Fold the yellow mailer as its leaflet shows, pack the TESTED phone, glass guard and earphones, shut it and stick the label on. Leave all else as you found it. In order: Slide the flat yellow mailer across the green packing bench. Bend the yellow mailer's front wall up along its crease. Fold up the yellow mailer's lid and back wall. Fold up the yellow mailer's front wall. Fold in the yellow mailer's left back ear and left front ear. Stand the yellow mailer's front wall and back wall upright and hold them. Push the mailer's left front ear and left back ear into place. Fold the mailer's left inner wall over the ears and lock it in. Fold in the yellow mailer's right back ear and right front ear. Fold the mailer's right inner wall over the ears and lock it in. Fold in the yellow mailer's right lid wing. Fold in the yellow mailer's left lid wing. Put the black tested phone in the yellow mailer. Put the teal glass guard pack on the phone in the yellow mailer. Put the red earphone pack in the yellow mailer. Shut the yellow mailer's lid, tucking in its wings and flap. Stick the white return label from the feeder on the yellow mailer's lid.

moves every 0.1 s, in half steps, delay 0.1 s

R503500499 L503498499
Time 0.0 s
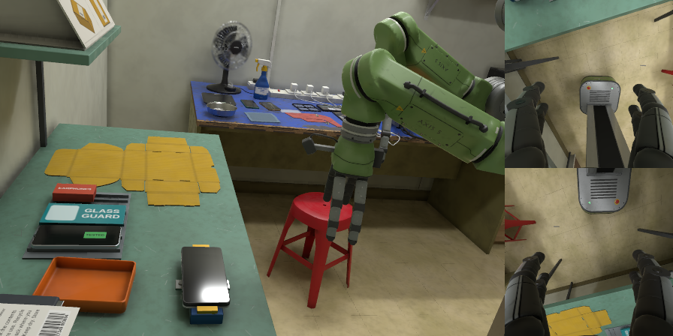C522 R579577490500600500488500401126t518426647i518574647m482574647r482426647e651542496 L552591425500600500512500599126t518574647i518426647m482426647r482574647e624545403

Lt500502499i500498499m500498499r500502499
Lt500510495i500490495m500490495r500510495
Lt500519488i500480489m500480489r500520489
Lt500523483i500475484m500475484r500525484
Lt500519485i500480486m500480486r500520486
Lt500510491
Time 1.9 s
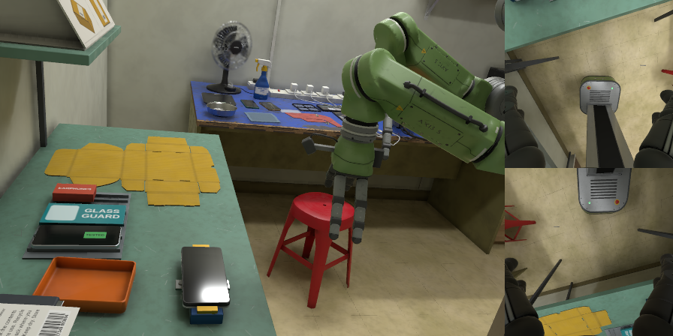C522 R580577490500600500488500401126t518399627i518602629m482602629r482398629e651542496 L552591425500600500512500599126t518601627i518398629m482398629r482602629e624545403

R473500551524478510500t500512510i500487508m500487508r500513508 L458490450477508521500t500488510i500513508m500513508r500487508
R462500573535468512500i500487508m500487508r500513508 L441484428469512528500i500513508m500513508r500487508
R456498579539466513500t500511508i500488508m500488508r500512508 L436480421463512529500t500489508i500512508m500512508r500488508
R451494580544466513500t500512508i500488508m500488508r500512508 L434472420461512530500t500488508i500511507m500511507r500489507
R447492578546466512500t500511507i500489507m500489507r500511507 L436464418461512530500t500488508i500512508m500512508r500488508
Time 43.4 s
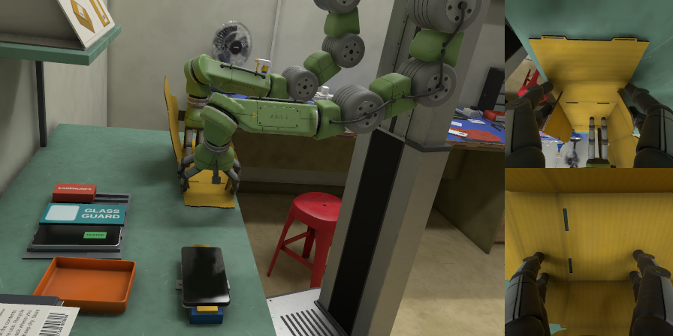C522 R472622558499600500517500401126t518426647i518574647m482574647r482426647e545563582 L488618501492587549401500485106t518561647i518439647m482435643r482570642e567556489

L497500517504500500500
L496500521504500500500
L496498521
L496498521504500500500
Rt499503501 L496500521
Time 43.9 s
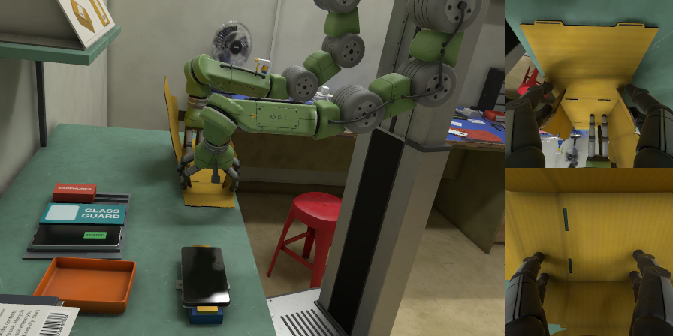C522 R472622558499600500517500401126t518426647i518574647m482574647r482426646e545563582 L488618505492585552401500485106t518561647i518439647m482434642r482571641e567556489

Rr500501501 L498500515
hold
hold
Rr500502501
L498500503
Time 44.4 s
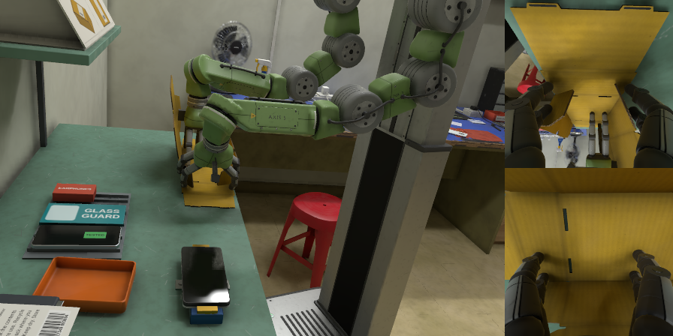C522 R472622558499600500517500401126t518425647i518574647m482574647r482426647e545563582 L487618507492584553401500485106t518561647i518439647m482434642r482571641e567556490

L500502493497500501500
L502502482496500500500
Ri500489504 L504502474494500499500
L502502473492500497500
Rt500503501 L502502482m500502500
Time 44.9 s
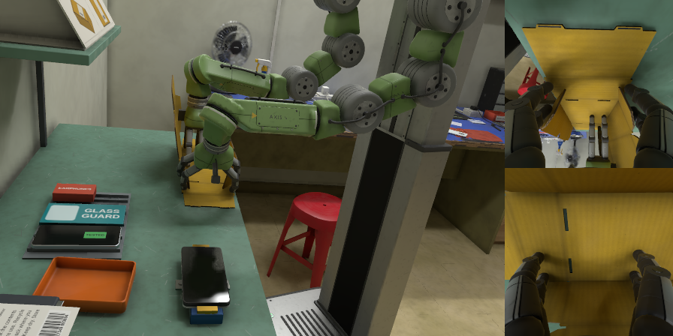C522 R472622558499600500517500401126t518426647i518574647m482574647r482426647e545563582 L488618502493587550401500485106t518561647i518439647m482435643r482570642e567556489

Lr500499500
Lr500500499
hold
Lm500510504r500493505
Rr500502500 Lm500515504r500487505
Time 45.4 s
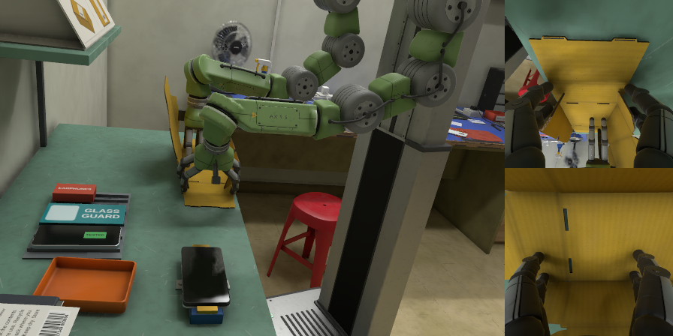C522 R472622558499600500517500401126t519426646i518574647m482574647r482426647e545563582 L488618501493587549401500485106t518561647i518439647m482436642r482571641e567555489

Lm500516504r500484504
Lm500518502
Lm500518501
Rr500502501 Lm500518500
Lm500512500
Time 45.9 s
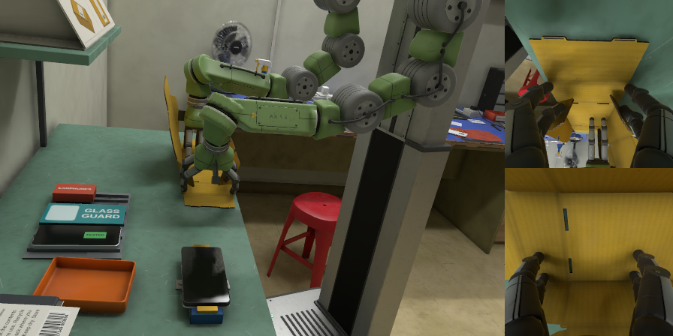C522 R472622558499600500517500401126t519426646i518574647m482574647r482426646e545563582 L488618501493587549401500485106t518561647i518439647m482459647r482558645e567555488

Lm500502500
hold
hold
hold
hold
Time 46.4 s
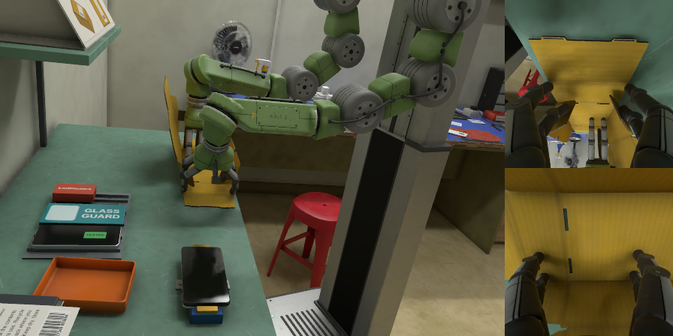C522 R472622558499600500517500401126t519426646i518574647m482574647r482426646e545563582 L488618501493587549401500485106t518561647i518439647m482461647r482558645e567555488

L498500511502500501500
L497500520503500502500
Rr500502502 L499498525506500501500
L499498525
L498500527504500500500
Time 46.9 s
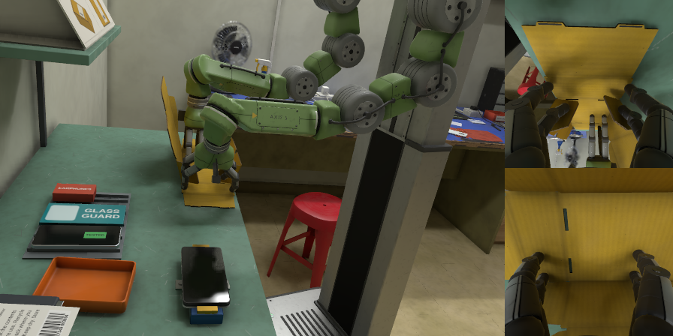C522 R472622558499600500517500401126t519426646i518574647m482574647r482426647e545563582 L488618505492585551401500485106t518561647i518439647m482461647r482556645e567556489

Rt499504502 L498500527506500501500
Rm500500499 L498500527506500501500
Ri500490503 L496502526504500500500
Rr500503500 L494502532504500500500
Rt499503501 L494502536507502500500
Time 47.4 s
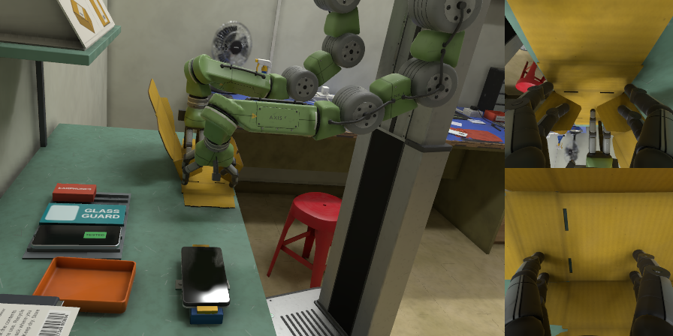C522 R472622558499600500517500401126t518426647i518574647m482574646r482426647e545563582 L487618511491583555401500484106t518561647i518439647m482461647r482555645e568556490

Rm500500501 L493502538
L491502537506500501500
L492502540506500501500
L493502538506500501500m500490500
L496502526t500502500i500497499
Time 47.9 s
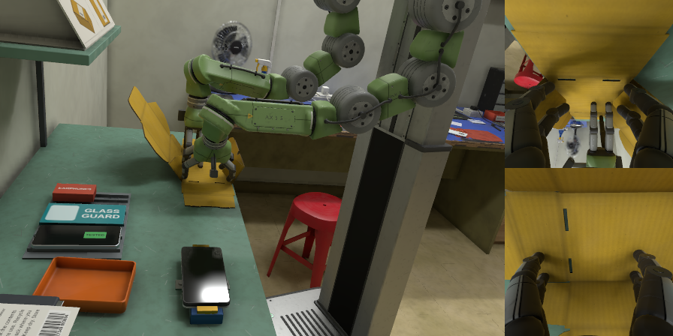C522 R472622558499600500517500401126t518426647i518574646m482574646r482426646e545563582 L486618520491580560401500485102t519559647i518441647m482461647r482554645e567557492

L499502506t500507499i500495498
Rm500499501 L503494469497498498500t499510499i500493497
Rt500502501i500489504r500502501 L508484437492500497500t499511498i500491497
L513466433483500497500t499510498i500491498
L515452448474500496500t500498500i500499500
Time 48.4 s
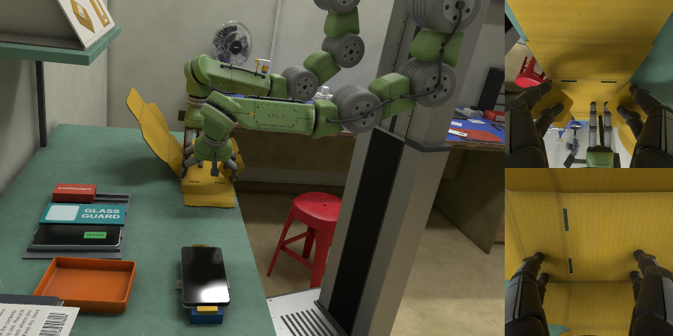C522 R472622558499600500517500401126t518426647i518574646m482575647r482426646e545563582 L487614513491583555401500485121t518570645i518434645m482452647r482554645e568556491

L514436481464500494500t501492501i500504502m500499500
Rm500499500 L515432514456500492500t501490502i500506502
L514452549456500492500i500505502
L516480573460502492500
L517496586464502494500t500499500
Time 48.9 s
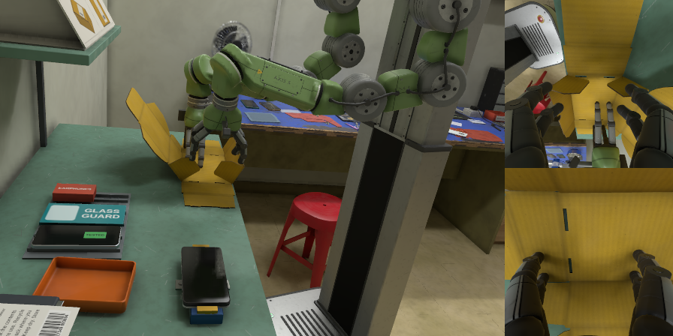C522 R472622558499600500517500401126t518425647i518574646m482574647r482426646e545563582 L492602517496597523401500485107t519561647i518438647m482451647r482554645e570550499

Rt499502500 L513500581467500496500
Rm500498500 L508502552479500496500
hold
Rr500503502 L499500502
Rt500502501m500498501
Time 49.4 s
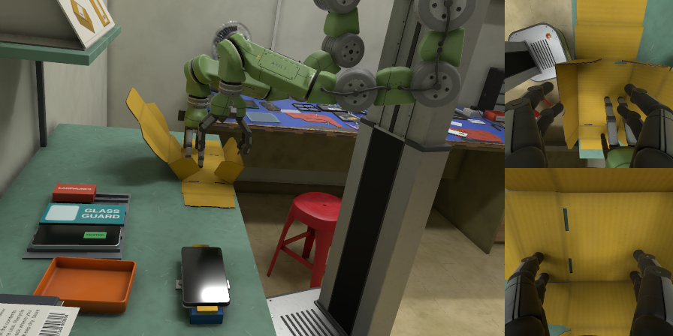C522 R472622558499600500517500401126t518425646i518574646m482574646r482426646e545563582 L494602528499600506401500485106t519561647i518439647m482451647r482554645e569548506

Lt500498500i500502500m500490500r500505502
Ri500489504 L503506499t500504500i500497500m500485500r500510502
Rt500503501 L504510500t500508500i500493500m500482500r500513501
Rm500498501r500503501 L506514501
L504514500
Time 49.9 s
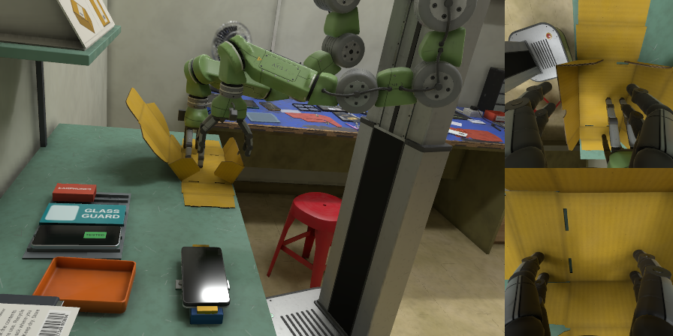C522 R472622558499600500517500401126t519426646i518574646m482574646r482426647e545563582 L495603528499600507401500485115t519566647i518435647m482435647r482565647e570549505

L503528499
Ri500489505 L500544500
L498552499
Rm500497502 L494550499
Ri500489504 L485542498
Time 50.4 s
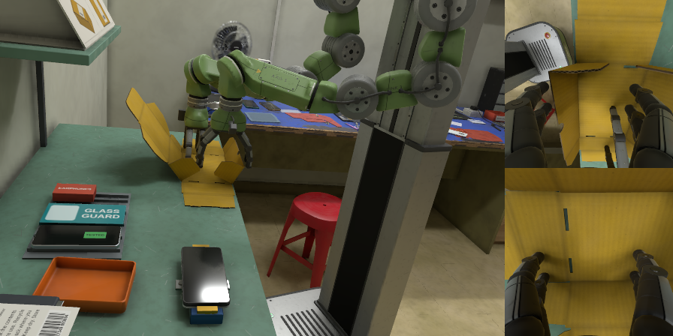C522 R471622558499600500517500401126t519426646i518574647m482574646r482426647e545563582 L495613528499600507401500485120t519568647i518432647m482432647r482568647e570552505

Rt499503502 L476534497
Ri500489503r500502500 L472526497
L477526495m500501500
L485526498
L494528499
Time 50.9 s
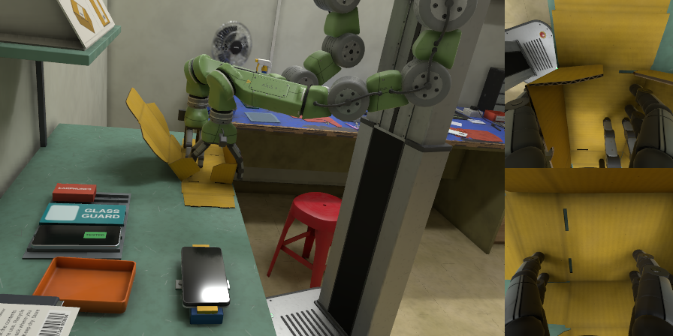C522 R472622558499600500517500401126t518426647i518574647m482574647r482426646e545563582 L490621527499600507401500485121t519568647i518431646m482432647r482568647e565554506

Rm500497500 L500522500
hold
Rr500502501 Li500502500
Ri500490503m500498501
R506516506501500498500t500501499i500492502m500501500r500499500
